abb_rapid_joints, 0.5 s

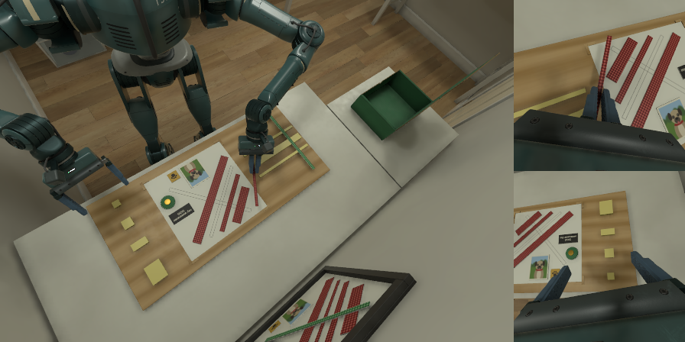R joints 78 70 -79 122 -114 61 35, 489 -244 156, 55 22 -81, 37 -93 0, 110. L joints 77 53 -92 110 -128 57 50, 531 190 69, 53 -17 -83, -30 -95 0, 9. Torso joints 364. Base. Camera 753 -11 802, -27 26 -93, 39 91 15
T_ROB_R: MoveAbsJ [78.1,69.8,-79.4,122.1,-113.6,60.8,34.9], vmax, fine, tool0;
T_ROB_R: g_MoveTo 109.5;
T_ROB_L: MoveAbsJ [76.7,53.1,-91.8,109.9,-127.6,56.7,49.8], vmax, fine, tool0;
T_ROB_L: g_MoveTo 9.0;
Set_torso [363.5];
Set_base [0.0,0.0,0.0];

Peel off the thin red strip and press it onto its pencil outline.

T_ROB_L: MoveAbsJ [76.9,35.1,-91.7,94.6,-120.9,52.2,35.9], vmax, fine, tool0;
T_ROB_L: g_MoveTo 6.7;
Set_base [-0.1,-0.1,0.0];
